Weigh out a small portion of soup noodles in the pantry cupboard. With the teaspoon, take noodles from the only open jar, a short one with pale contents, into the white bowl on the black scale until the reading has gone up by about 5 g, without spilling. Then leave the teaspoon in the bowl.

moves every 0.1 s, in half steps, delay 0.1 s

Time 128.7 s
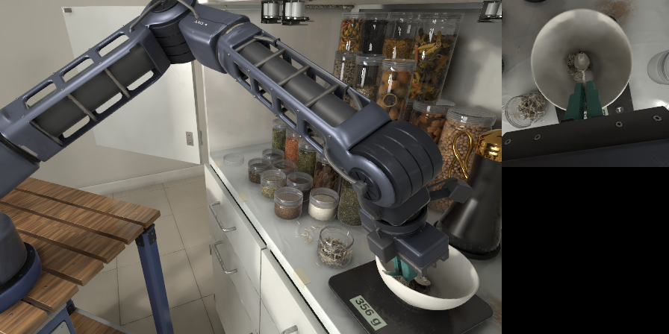C527 R563592338537592516540500409006e463506421

hold
hold
hold
hold
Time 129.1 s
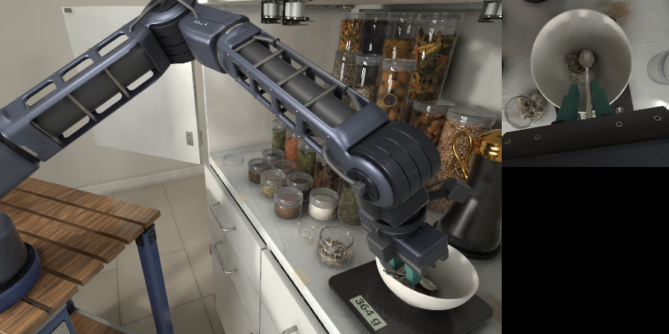C527 R563592338537592516541500409022e463506421

hold
hold
R494486499
R486472497
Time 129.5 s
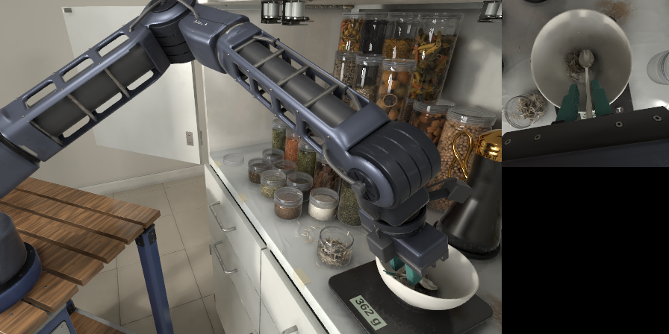C527 R563592338537592516541500409022e463506421

R468452505503498494500
R449444517509498485500
R435454535513496475500
R427472552517494468500
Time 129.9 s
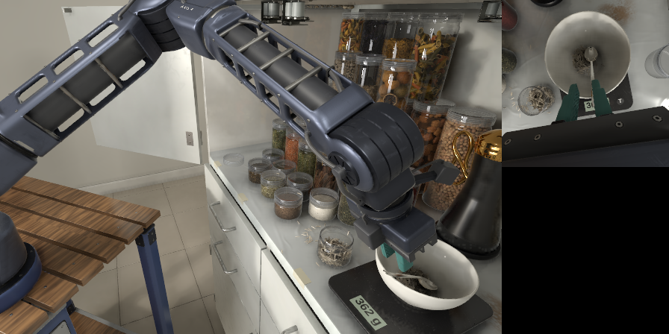C527 R556583341543588520542500409022e455496422

R426488562518492464500e419426514
R424492566518492462509e423432512
R426502566518492462500e434444507
R430514561518492462535
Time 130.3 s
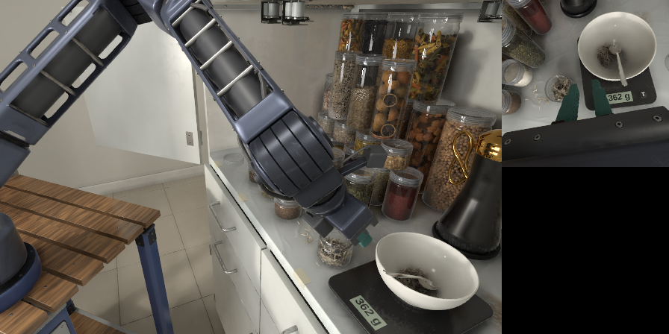C527 R544581350558575530545501411025e445486424

R441536550518494464500
R454556541517496468526
R471570533515496472500
R489574529512496479500
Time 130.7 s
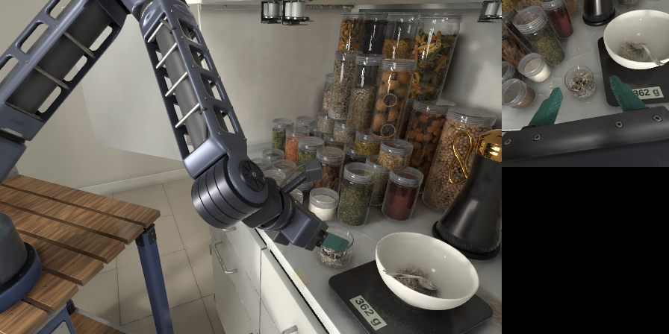C527 R535588359571558539548500413078e439481424

R511562527509498487500
R527550525
R539538526502500498500
R543534526
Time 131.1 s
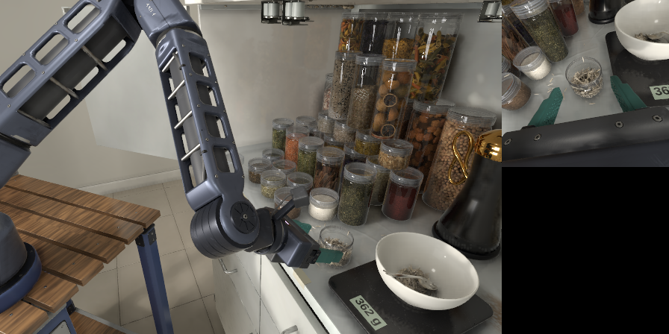C527 R536599364575550543550500413078e447489424

R543530524
R540528522
R532522517
R524516514
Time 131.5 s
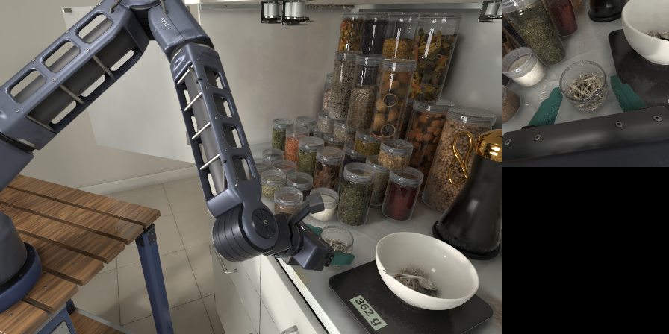C527 R544604368575550543550500413078e452496427

hold
R504502504
hold
hold
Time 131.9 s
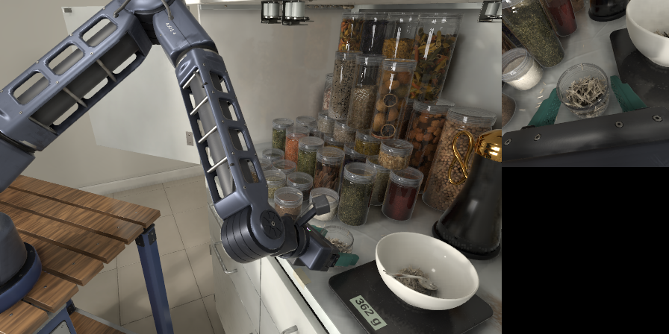C527 R546605369575550543549500413078e452497428

R500500500
R500500500500500500484
hold
hold
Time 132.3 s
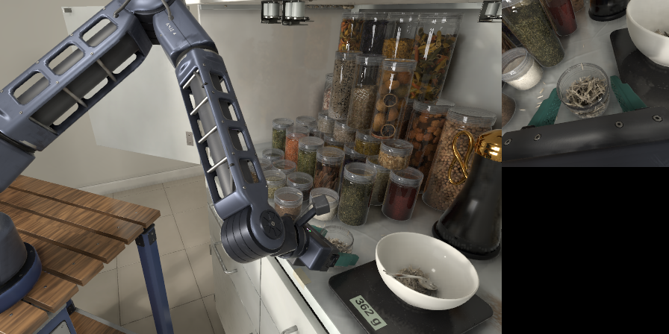C527 R546605369575550543549500413078e452497428

hold
hold
hold
hold
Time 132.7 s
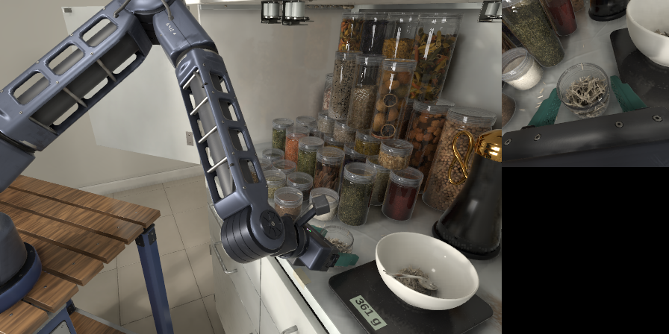C527 R546605369575550543549500413078e452497428

hold
hold
hold
R500498500500500500492
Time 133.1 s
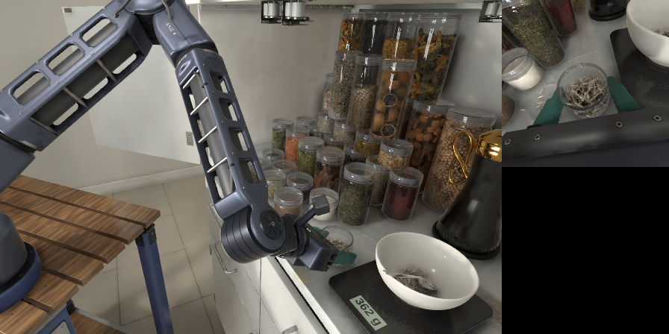C527 R546605369575550543549500413067e452497428

R500488500
R500474500
R500448500500500500504
R500424502
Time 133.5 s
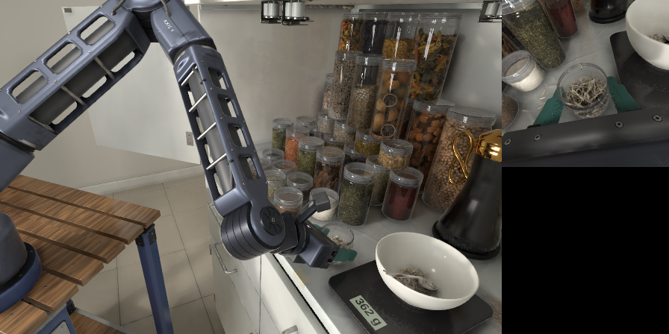C527 R546603369575550543549500413067e451496427

R495406513
R491400527
R480416558
R471438587
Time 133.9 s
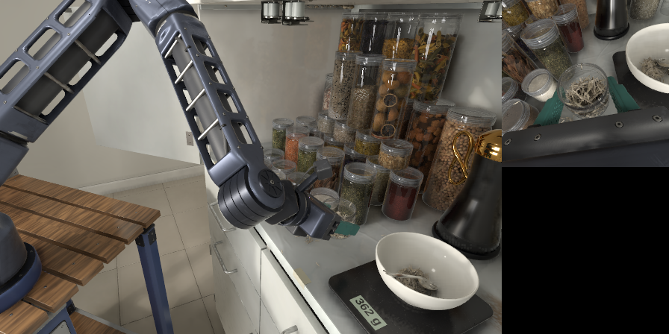C527 R545587372575550543549500413067e441485427

R463458610
R458470619
R458474623
R458476625
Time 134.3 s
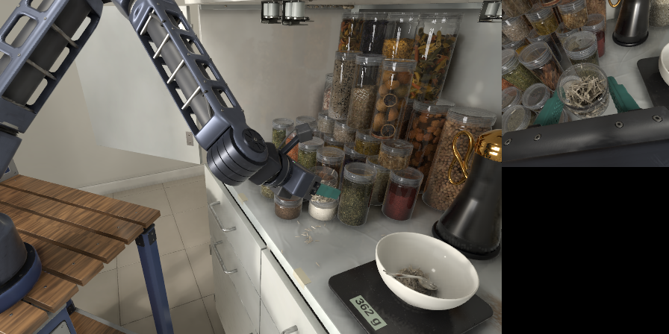C527 R538579393575550543549500413067e419475435

R458474623
R458474623
R458476623
R458476623
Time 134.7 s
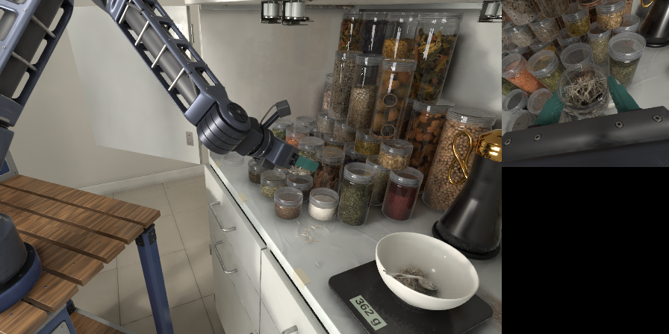C527 R530575414575550543549500413067e400470440

R458476621
R458474623
R458474623
R458474623
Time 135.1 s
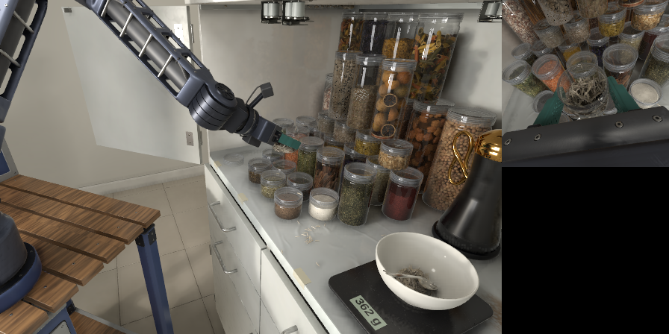C527 R523571436575550543549500413067e383468443

R458476623
R462476622
R477476625
R497480625
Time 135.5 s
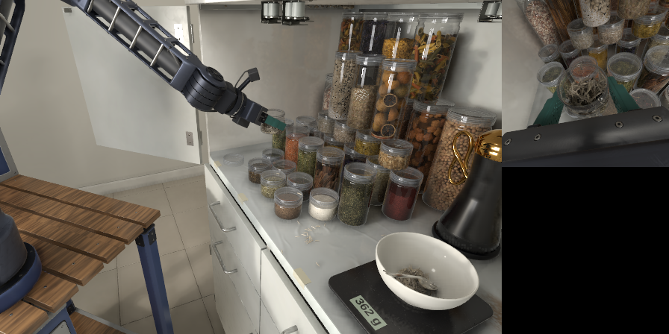C527 R517567454575550543549500413067e372467444

R528484620e500518522
R557490609e533524525
R582496594e563530528
R599500580e581534528
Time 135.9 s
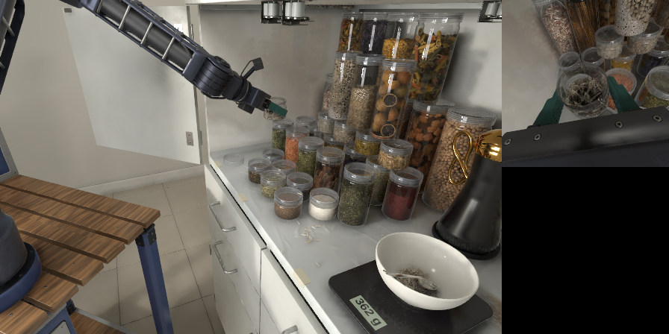C527 R524565476575551543549500413067e373471449

R608502573e591538525
R610504571e595540523
R610506569e594542519
R605510564e592546519
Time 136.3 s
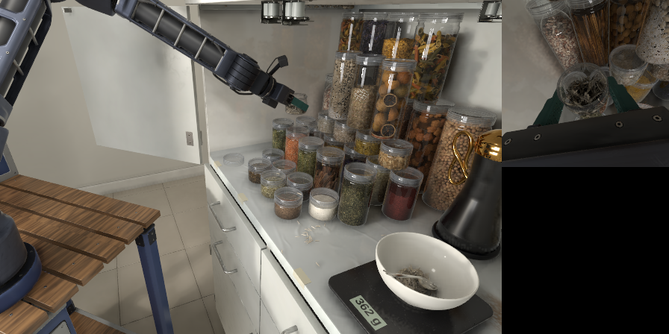C527 R540565488575551543549500413067e384476452

R581528548e573550527
R549548529e546556538
R521554512e522550538
R506546503e507540533
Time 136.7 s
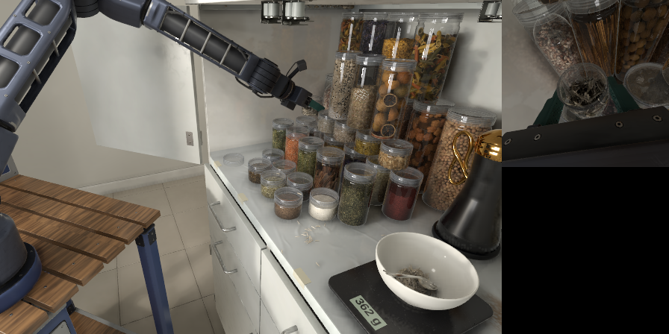C527 R553571496575551543549501413067e398484456

R502528500e502524520
R500516500e501514512
Re501506506
R500504500500500500512
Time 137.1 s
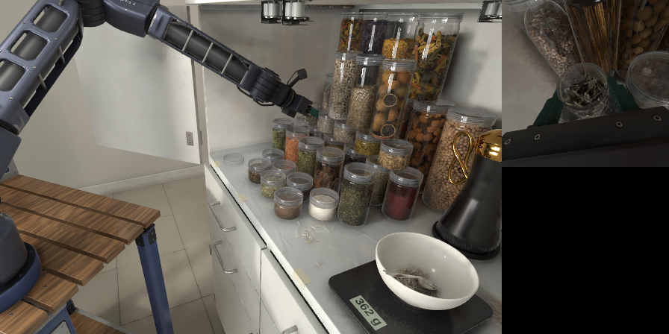C527 R554576496575550543549500413067e399490461

hold
hold
hold
hold
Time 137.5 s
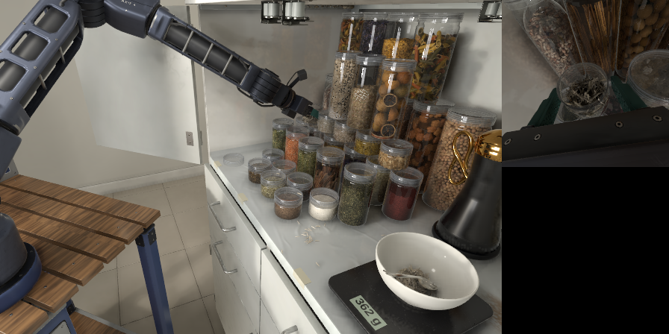C527 R554576496575550543549500413079e398490461

hold
hold
R491494495
R481486488
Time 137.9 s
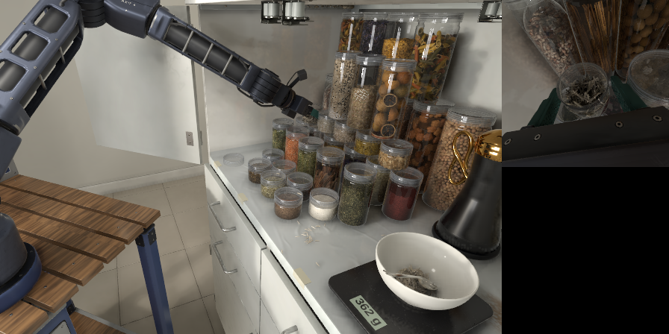C527 R554576496575550543549500413079e398490461

R464472480
R449462471
R436454462
R427452455e435436458
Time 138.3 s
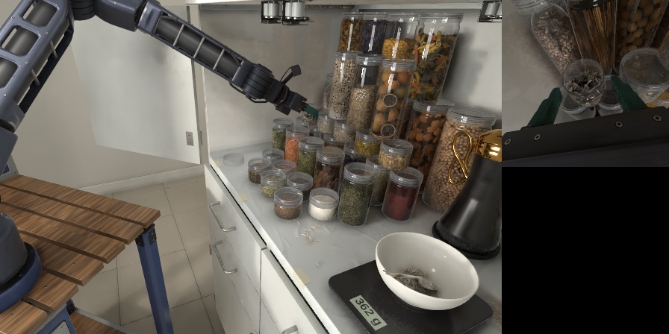C527 R546570491575550543550501413079e391483457

R418458442e429436455
R409464431e423438454
R404474421e419444454
R403478413e421446452
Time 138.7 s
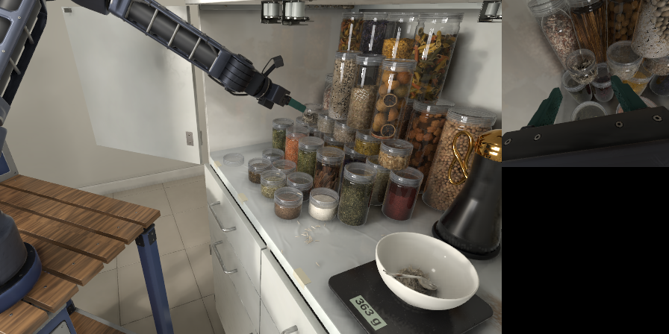C527 R533564482575550543549501413079e381475452

R408484405e428448447
R417488396498500500505e438450442
R432494384498502502500
R449496377498504502510
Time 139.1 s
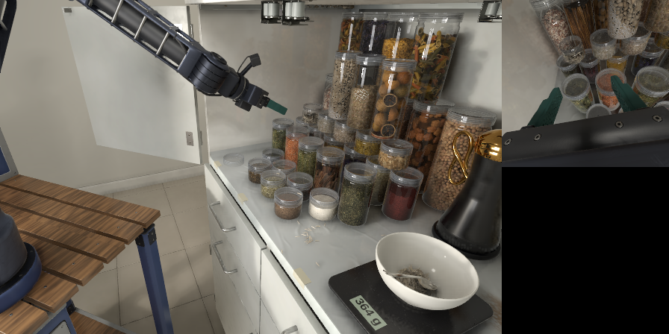C527 R517561465575550543550500413079e368466443

R469500369
R482504365498504502505
R494506362498506504500
R498508363498506504505e533468444
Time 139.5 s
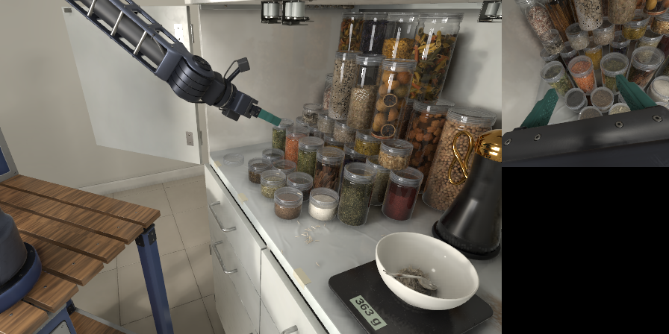C527 R512562440576552540547500412094e367458432

R498508363498506504500e537470444
R500508361498506502505e539472444
R498508363498506502500e541476446
R500508363496506504505e543478447
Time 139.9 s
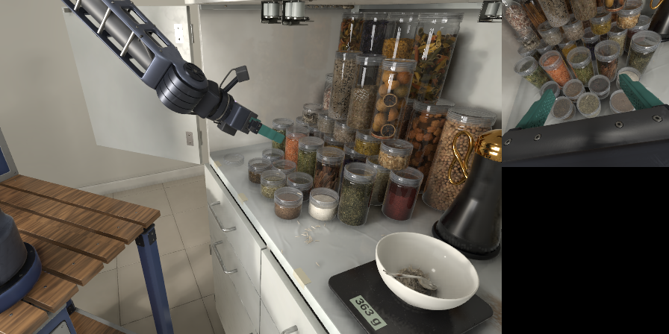C527 R512563416576553537544500410104e374453422

R499508367e543480449
R499506375498504504500
R500504400498504502500
R499502430
